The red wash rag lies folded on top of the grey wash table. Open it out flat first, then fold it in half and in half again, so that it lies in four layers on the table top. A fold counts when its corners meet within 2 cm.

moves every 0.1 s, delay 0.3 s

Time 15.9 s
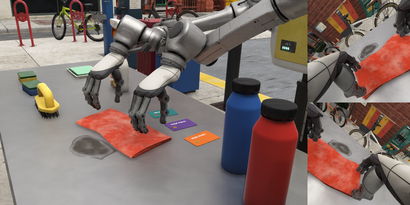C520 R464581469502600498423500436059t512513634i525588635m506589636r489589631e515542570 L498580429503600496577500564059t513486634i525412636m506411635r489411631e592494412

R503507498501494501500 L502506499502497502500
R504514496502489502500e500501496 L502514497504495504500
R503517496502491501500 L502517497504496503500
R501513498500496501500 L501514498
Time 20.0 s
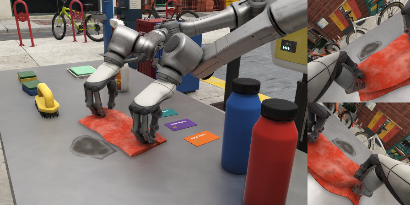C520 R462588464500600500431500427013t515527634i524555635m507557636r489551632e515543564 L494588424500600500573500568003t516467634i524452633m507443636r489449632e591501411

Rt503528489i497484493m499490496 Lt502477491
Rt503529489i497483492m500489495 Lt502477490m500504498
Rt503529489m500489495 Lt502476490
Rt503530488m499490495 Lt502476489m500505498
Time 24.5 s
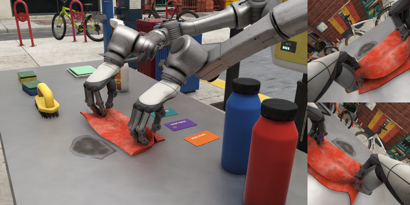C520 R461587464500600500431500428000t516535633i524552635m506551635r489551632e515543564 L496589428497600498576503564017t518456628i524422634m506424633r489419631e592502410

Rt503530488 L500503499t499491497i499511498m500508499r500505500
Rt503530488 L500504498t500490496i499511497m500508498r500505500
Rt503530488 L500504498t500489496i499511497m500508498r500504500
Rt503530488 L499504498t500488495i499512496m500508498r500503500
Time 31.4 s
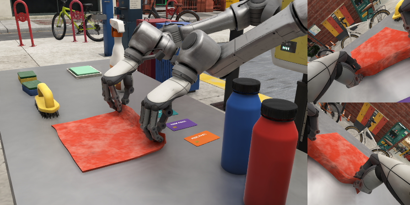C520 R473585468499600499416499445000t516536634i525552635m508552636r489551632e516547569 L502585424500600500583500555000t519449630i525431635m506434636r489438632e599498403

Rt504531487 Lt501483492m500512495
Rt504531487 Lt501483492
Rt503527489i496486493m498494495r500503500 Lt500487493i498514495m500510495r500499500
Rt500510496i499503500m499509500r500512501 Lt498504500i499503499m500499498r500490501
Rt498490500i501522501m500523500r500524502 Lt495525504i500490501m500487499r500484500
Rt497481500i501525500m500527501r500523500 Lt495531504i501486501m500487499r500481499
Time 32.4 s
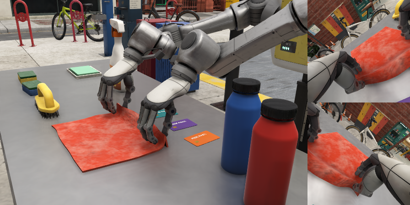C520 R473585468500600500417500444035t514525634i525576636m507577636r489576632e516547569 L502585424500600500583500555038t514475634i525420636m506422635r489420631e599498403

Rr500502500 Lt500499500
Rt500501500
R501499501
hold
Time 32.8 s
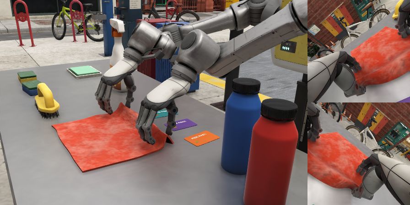C520 R473585468500600500417500444049t513518634i525583635m506583635r489584631e516547569 L502585424500600500583500555049t513482634i525417636m506417635r489416631e599498404

hold
R501499500
hold
R501494499500501500500t499496500i500504500m500504500r500504500 L501494500t499503500i500497500m500496500r500497500
R502485498t499493500i500506500m500506500r500506500 L500484500500501501500t499506500i500494500m500493500r500493500
R496481494500502500500 L493479496t499506500r500494500
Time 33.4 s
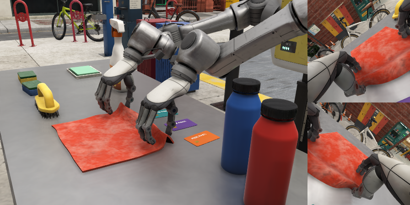C520 R473585468500600500417500444048t513519634i525583635m506583635r489584631e516547569 L502585424500600500583500555048t513481634i525417636m506417635r489416631e599498404

R485485489500502501500m500503500r500503500 L482483488500502500500
R477496485500503500500i500501500e500490474 L472494482500503500500e485506513
R475506484500503500500 L469506481500503500500i500499500e482515515
R479514487500503500500 L475514484500503501500e484521512
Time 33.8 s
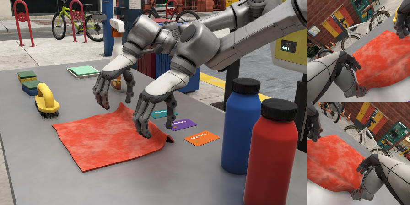C520 R471580466500600500416500446060t512513634i525589635m506589635r489589631e516545567 L500580423500600500584500554060t512487634i525412636m506411635r489410631e600496403

R486519491500502501500 L484519489e485524510
R494519496500501502500 L492519494
R498517499499501503500 L497517498499500502500
R500512500 L500512500
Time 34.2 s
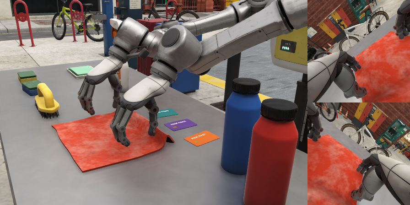C520 R462583460501600500414501449061t512512634i525589635m506589635r489590631e516542557 L488583416500600501586499551061t512488634i525411636m506411635r489410631e594500408

R500506500 L500506500499500502500
R497502499 L497502497499500501500
R492502497 L493502494
R488502494t500502500 L490502492
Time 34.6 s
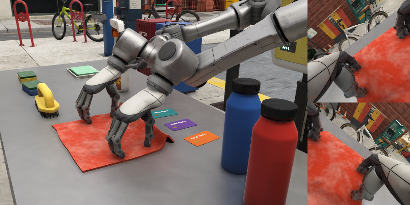C520 R460589459498600499413498450061t512512634i525589635m506589635r489590631e517546555 L487589415499600500586501550061t512488634i525411636m506411635r489410631e592506409

R487502493 L488502492t500498500
R487502493t500503501i500501500 L488502492
R486502493t501504501m501501501 L487502492
R487502493 L488502492m500499501
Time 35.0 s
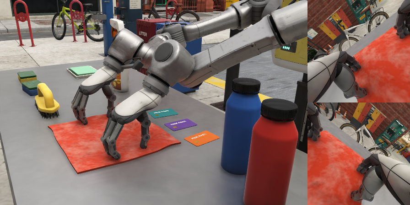C520 R457589458499600499413499450063t512510634i525589635m506589635r489590631e518545552 L483589412498600499586502550062t512489634i525411636m506411635r489410631e590508411

R489502494t500503500i500499500r500499500 L489502493t500497501
R492502496t500506500i500496500m500499500r500495500 L493502495
Rt500510500i500494500m499498500r500494500 L496502497i501499499
R498495500t500509500m499498500r500494500 L499494498500500500500t501496500i501498499
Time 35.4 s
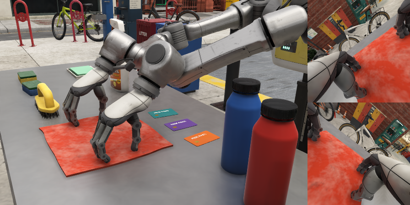C520 R452589455499600500413499450062t512510634i525589635m507589635r489590631e519543546 L478589409498600499586502550062t512489634i525411636m506411635r489410631e587511415

R500482500500500499500m500498500r500495500 L501481499501500499500t500497500i500501500m500501500r500503500e497489505
R501477500i500497500m500497500r500495500 L501476500t500494499i499505500m500503499r500506500e497486505
R503482501t499495500i500505500m500502500r500507500 L502482502t500502499i499500500m500500499r500499500e497494504
Rt499493500i500507500m500504500r500509500 Lr500497500
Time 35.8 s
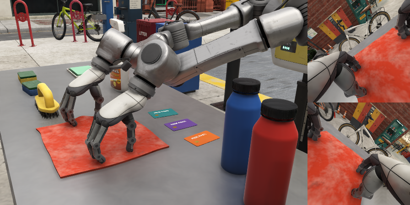C520 R449588454499600500413499450051t513518634i525583635m506587635r489583631e519542543 L476588408499600500586501550060t512487635i525410635m506411636r489410631e586512417

R501498501
Lt500501500
R500504501
R501512503500500501500
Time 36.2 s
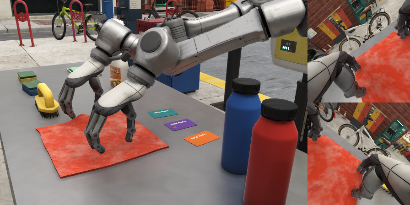C520 R450582454500600500413499450058t512514634i525588635m506588635r489589631e518539543 L476582408499600500586500550060t512487634i524411635m506411635r489410631e586507417

R501517504
R501516503
R501511502499500501500
hold
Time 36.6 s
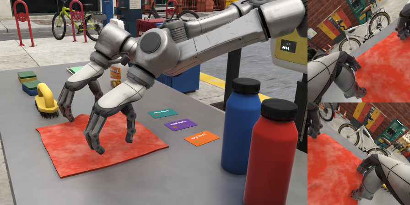C520 R449586454499600500413499450060t512512634i525589635m506589635r489590631e519540543 L476583408499600500586500550061t512488634i524411635m506411635r489410631e586508417

hold
hold
Rt500499499i500501500m500501500r500501500
R500502502t499495499i500505500m500505500r500505500
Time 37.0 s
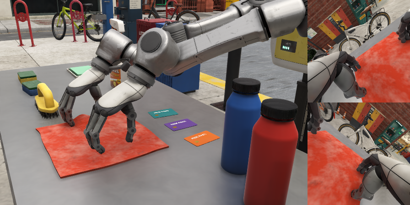C520 R449589455498600499413498450061t512513634i525590635m506589635r489590631e519543544 L476582408499600500586500550061t512488634i524411635m506411635r489410631e586508417

Rt499491499i500510500m500510500r500508500
R501500502t498487500i500513500m500513500r500509500
R502491500t498488500i500511500m500511500
R503482498t498490499m500508499
R503482498t499496500i500500499m500503500e498488494
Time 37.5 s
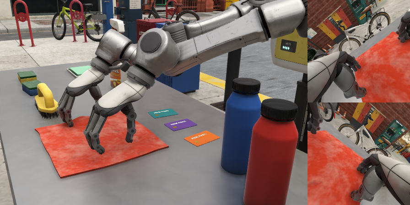C520 R449589455498600499413498450068t512509633i525594635m506594635r489595631e519543544 L476582408499600500586500550061t512488634i524411635m506411635r489410631e586508417

Rt500503500i500496500m500497500 L503498500
R502497501t501505501i500496500m500495501
Rm500496500
hold
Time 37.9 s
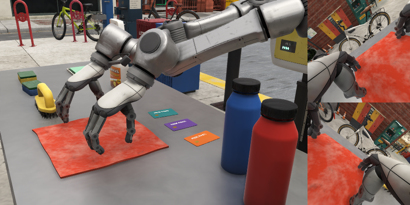C520 R449584454498600499413498450091t510497633i525604635m506605635r489600631e519540544 L476583408500600500586500550061t512488634i524411635m506411635r489410631e586508417

hold
L502499501
R502498501
hold
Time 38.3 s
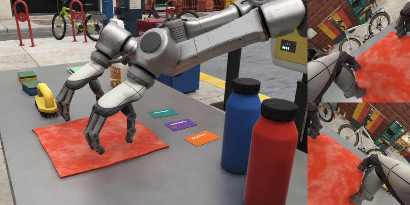C520 R449584454498600499413498450082t511502634i525600635m506600635r489600631e518539545 L476582408499600500586500550061t512488634i524411635m506411635r489410631e586508417

hold
R502499501
hold
R501500500500499500500t500502500i500496500m500496500r500496500 L502501500
R500501498t501506500i500492500m500493500r500493500 L503505500499499501500
R500504497500498500500t501509500i500494500m500495500r500495500 L503510500499498501500
R501508498t501504500i500494500m500495500r500495500 L503512500
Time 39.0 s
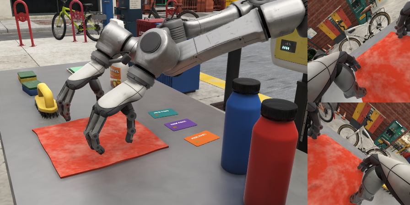C520 R449584454498600499413498450081t511502634i525600635m506600635r489600631e518539545 L476582408499600500586500550061t512488634i524411635m506411635r489410631e586508417

R501511501t501504500i500496500m500495500r500496500 L503512500
R502511502t500502500i500498500m500499500r500496500 L502511500
R502508501t501513499i500493500m500497500r500498500 L502508500
Rt500501500i500499500m500499500 L502503501
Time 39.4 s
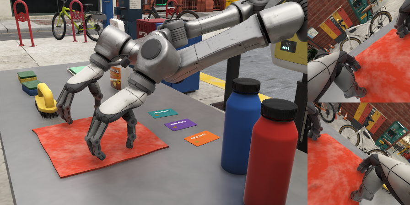C520 R449587453498600499414498448066t512509634i525591635m506592635r489593631e519540543 L476587408499600499586501552061t512488634i524411635m506411635r489410631e586510417

Rt500505500i500497500m500497500r500497500 Li501500501
Rt500509500i500494500m500495500r500494500 Lm500500501
Rt500506500i500495500m500496500r500493500
Rt500505500m500497500r500494500
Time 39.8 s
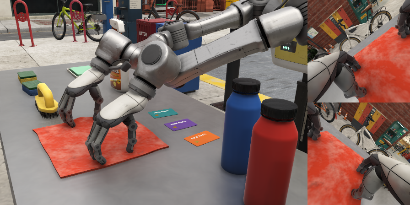C520 R449589453498600499414498448057t513515634i525587635m506590635r489590631e519542543 L476589408499600499586502552061t512487634i524410635m506411635r489410631e586512417

Rt500507499i500495500m500496500r500494500 Lt500497501i500502500m500502500r500502500
Rt501517497i499490499m500493499 Lt501495501i500505500m500505500r500505500
Rt502528493i499484497m500490498r500497500 Lt501495500m500505500
Rt502528492i499483496m500489498r500495500 Li500505500m500505500r500505500
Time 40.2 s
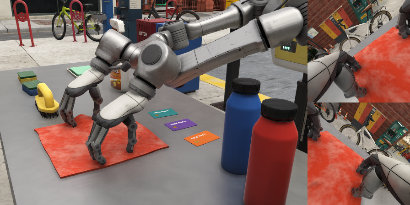C520 R449589453498600499414498448048t513519634i525582635m506585635r489581631e519542543 L476589408499600499586502552060t512488634i525411636m506411635r489410631e585512417

Rt501520494i499486497m500491499r500494500 Lt501496500i500505500m500505500r500505500
Rt499511497i499489498m500493500r500492500 Lt501496500i500506500m500505500r500505500
Rt499509497i499489497m500494499r500493500 Lt501495500i500506500m500505500r500505500
Rt500511496i499487496m500493499r500493500 Li500506500m500505500r500505500
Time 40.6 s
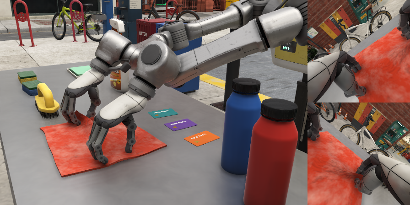C520 R449589453498600499414498448007t518547628i524567633m506572633r489576631e519542543 L476589408499600499586502552053t513485634i525416636m506416635r489416631e585512417

R501500501t500512496m500493499 Lt501495500i500507500m500505500r500505500
Rt500513495i499486496r500496500 Lt501495500i500507500m500505500r500505500
Rt500513494i499485495m500493498r500496500 Lt501495500i500507499m500505500r500505500
Rt500514494i499484495m500493498r500496500 Lt501494500i500508499m500505500r500505500
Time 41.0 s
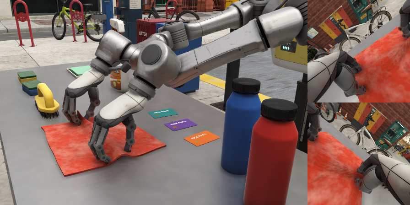C520 R449589453498600499414498448003t518547629i524566634m506567633r489568632e519542543 L476589408499600499586502552044t513482634i525422636m506422636r489423631e585512417

Rt501515494m500493498r500496499 Lt501494500m500505500r500505500
Rt501516494m500493498 Lt501494500i500505500m500505500r500505500
Rt501517493i498484494m499492497r500496499 Lt501494500i500505500m500505500r500505500
Rt501517492i498483494 Lt501494500i500505500m500505500r500505500
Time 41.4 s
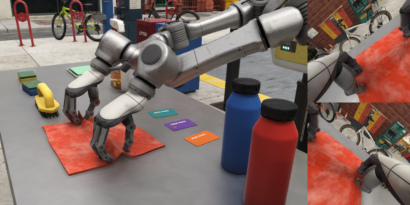C520 R449589453498600499414498448002t518547630i524565635m507565634r489565632e519542543 L476589408499600499586502552033t514479634i525430635m507429635r489429631e585512417

Rt501518492m500492497 Lt501494500i500506500m500505500r500505500
Rt501518492m500492497r500496499 Lt501493500i500506500m500506500r500505500
Rt501518492i498482493m500491497 Lt501493500i500507500m500506500r500505500
Rt501519492 Lt501493500i500508500m500506500r500505500
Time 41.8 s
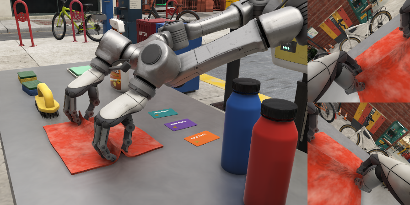C520 R449589453498600499414498448002t518547630i524565635m506565634r489563632e519542543 L476589408499600499586502552023t515474634i525435636m507435636r489436631e585512417

Rt501519492 Lt501493500i499508499m500506500r500505500
Rt501520491r500496499 Lt501492500i499508498m500506500r500505500
Rt501520491i497482493 Lt501497499i499504498m500507499r500505500
Rt501520491m499491496 Lt501489497i498508497m500504498r500505500
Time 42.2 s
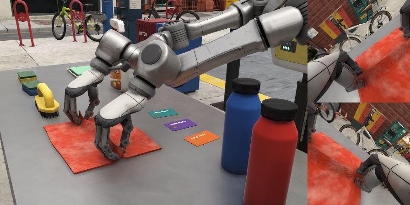C520 R449589453498600499414498448001t518546631i525564635m507564635r489562632e519542543 L476589408498600499586502552010t515468635i526442637m507442636r489442631e585512417

Rt502520491 Lt503476492i496514494m499506496
Rt502520491 Lt504466487i495519492m499509495
Rt502520491r500496499 Lt504465486i495520491
Rt502520491 Lt504465485
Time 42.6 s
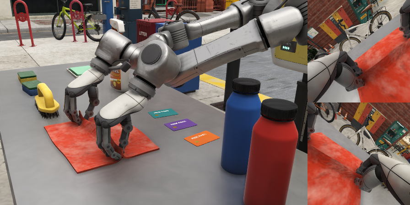C520 R449589453498600499414498448001t518546631i525564635m506564635r489562632e519542543 L476589408498600499586502552004t516466635i525446636m507446636r489447632e585512417

Rt502520491 Lt504465485m498510495
Rt502520491 Lt504464485
Rt502521491 Lt504464485
Rt502521491 Lt504464485
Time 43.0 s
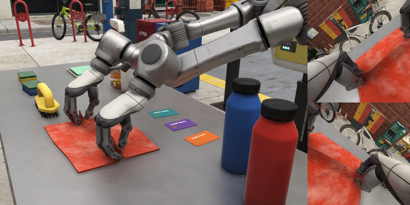C520 R449589453498600499414498448001t518546631i525564635m506564635r488561632e519542543 L476589408498600499586502552002t516465635i525447635m507446636r489447632e585512417

Rt502521491i497481493 Lt504464485
R501498501t502521490m500491496 L502500500t504465485
R501486501501500499500t502521490m500490496r500496499 L502488500500500499500t504465485
R500471501t502521490 L502472499t504464485e498484504
R499454500498500501500t502522490i497480492r500496499 L501454500495500500500t504464485
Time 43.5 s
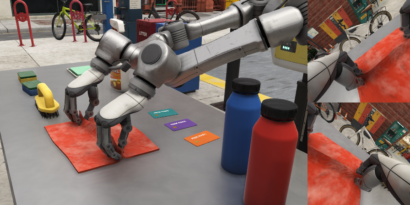C520 R449589453498600499414498448001t518546631i525564636m506564635r488561633e519542543 L476589408498600499586502552002t516465635i525447635m505446636r489447632e585512417

R498445500494500503500t502522490 L500445500491500501500t504464485
R495445497493499505500t502522490 L497446499490499503500t504464485m501510494
R490453495493499507500t502523490m500490496r500496499 L493453495492499506500t504464485
R488469492494499508500t502522490e500488495 L491469494494500507500t504464485
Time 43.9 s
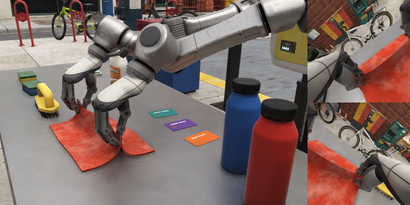C520 R448576453498600497414497449001t518546632i525564636m506563635r488560633e518537544 L476577407499600495586503552002t516465635i525447635m505446636r489447632e586505417

R489485493495499508500t502523490 L492485494495500507500t504464485
R497506498496499507500t502523489 L499508499496500506500t504464485m498511494e500507499
R508523505497500505500t502523489i497479491r501496498 L509524505496500506500t504464485
R521534514497500504500t502523489 L521533513497500505500t504464485
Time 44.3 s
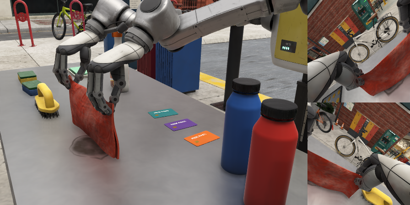C520 R443560450489599488416484448001t518546632i525564636m506562636r488560633e516530545 L472560405491598485584515551002t516464635i525447635m508446636r489447632e587496418

R530535520497500504500t502523489 L531535519498500504500t504464485
R535534523498500504500t502523489 L536534522499500504500t504464485
R537532523499500503500t502523489 L538532522500500503500t504464485e513512482
R537530522500500502500t502523489 L537530521501501503500t504464485e512512484
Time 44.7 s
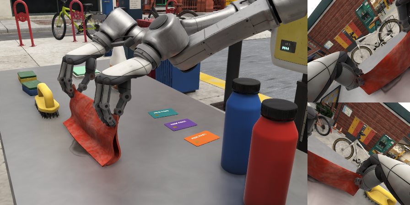C520 R449571454481597483418475449001t518546632i524564636m506563636r489560633e516542557 L478571409483596479583525550002t516464635i525447635m507446636r489447632e591499412

R534527521500500502500t502523489 L534526520502501503500t504464485
R529521517500500502500t502523489e507519521 L529521517502500503500t505464485
R523515514500500502500t502523489e505513516 L524514514501500502500t505464485
R517508510t502523489 L517509510t505464485
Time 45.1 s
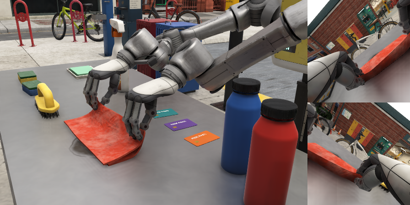C520 R461582462477596482419471449001t518546632i524564636m506563636r489559633e518552568 L490582417478595479582529550002t516464635i525447635m507446636r489447632e596502406

R511506508t502523489 L511505506500500500500t505464484
R505502504t502523489 L506502503t505464484
Rt502523489 Lt505464484
Rt502524489i498479492 Lt505464484
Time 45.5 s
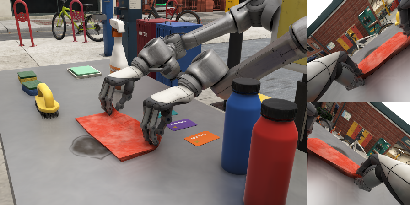C520 R470587467474595481420468449001t518546632i524564636m506562636r489559632e520559576 L498587422475595480581531550002t516465635i525447635m507446636r489447632e599506402

Rt502524489 Lt505464484
Rt502524489m499490495r500496499 Lt504465485i495518491r500501499
Rt502525488 Lt503476491i498506497m500502497r500495500
Rt503525488 Lt500496497i500491500m500489499r500487500
Rt503525488m500490495 Lt499509499i500482501m500485500r500483500
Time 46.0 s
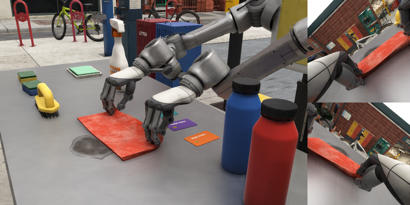C520 R470588467475595482420469449001t518545632i524563636m506562636r489559632e521559577 L499588422475595481581531550002t516465635i525447635m507446636r489447632e599507401

Rt503525488 Lt498511500i500481500m499482500r500481500
Rt503525488 Lt498511501i499485499r500489499
Rt503525488 Lt499504500i500495499m500494500
Rt503525488
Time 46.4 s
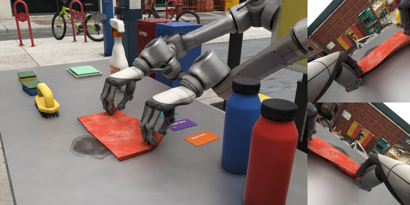C520 R470588467475595482420469449001t518545633i524563636m506562636r489558632e521559577 L499588422476595480581531550018t516467634i525433636m507433635r489432632e599507401

Rt503525488 L502499501t500502500
Rt503525488 L508494505
Rt503525488 L512487508501500499500
Rt503525488 L512475508503500497500e504478500
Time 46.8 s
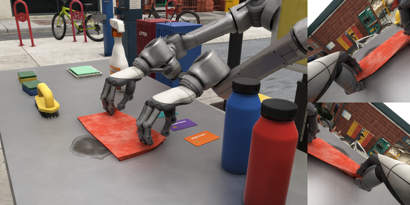C520 R470588467475595482420469449001t518545633i524563636m506562636r489558632e521559577 L499588422476595480581531550032t515473634i525425635m507425635r489424631e599507401

R502498500500499502500t503525488 L508463505504500494500t500499500e505466503
R503492500499492510500t503525488 L505452501504500494500e507461504
R505486500499485518500t503525488 L504446499503500494500e511461503
R506483499500480522500t503525488i498479491 L504442496503500495500e513460504
